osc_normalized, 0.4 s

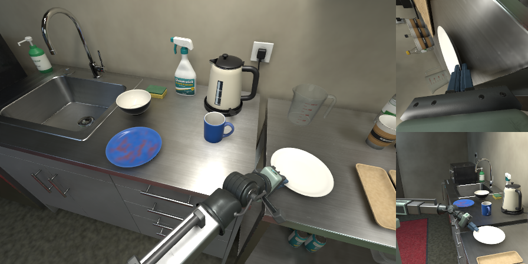R 209 -891 18, 0 -86 -52, 0 52 -86, 5. Camera 47 -493 556, 62 -36 -69, -50 -87 0

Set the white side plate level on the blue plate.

[-0.003, 0.001, 0.156, 0.000, 0.000, 0.000, 0.99]
